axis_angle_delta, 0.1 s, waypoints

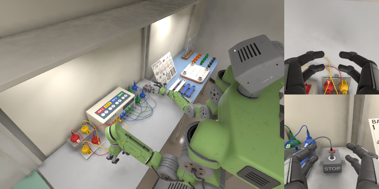R 647 -471 76, 100 1 -1, 1 -100 -3, 76, tips 19 -46 146, 18 46 146, -18 46 146, -18 -46 147. L 444 247 100, 0 0 -100, 0 100 0, 33, tips 18 25 131, 18 -25 130, -18 -25 130, -18 25 130. Base. Camera 122 502 977, 40 -61 -68, -82 -58 3

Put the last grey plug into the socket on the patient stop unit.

right position: -4.7 0.1 1.5; rotation: 0.02 1.00 -0.02 7.1; gripper: 7.7; thumb: 0.0 -0.1 0.0; index: 0.0 0.0 0.0; middle: 0.0 0.0 0.0; ring: 0.0 0.0 0.0
left position: -0.1 0.0 0.0; rotation: 0.76 0.57 -0.32 0.3; gripper: 3.3; thumb: 0.0 0.1 0.0; index: 0.0 0.0 0.0; middle: 0.0 -0.1 0.0; ring: 0.0 0.1 0.0
base: 0.0 0.0 0.0
